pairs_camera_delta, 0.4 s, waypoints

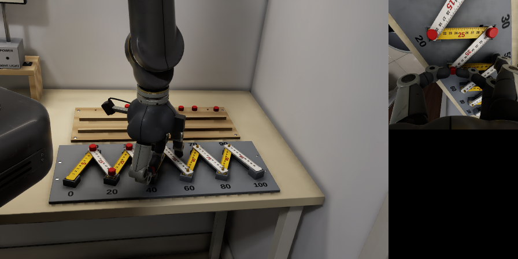R -91 89 820, -8 83 54, 29 -50 81, 10, tips 0 -18 156, 30 95 176, 0 15 159, -30 95 176. Camera 520, 10 -86 -50

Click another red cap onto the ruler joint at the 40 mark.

position x=+0 y=-1 z=+0 rotation rx=+0.0 ry=+0.0 rz=+0.0 grip=+8 thumb thumb_x=+0 thumb_y=-5 thumb_z=+0 index index_x=+0 index_y=+0 index_z=+0 middle middle_x=+0 middle_y=+4 middle_z=+0 ring ring_x=+0 ring_y=+0 ring_z=+0
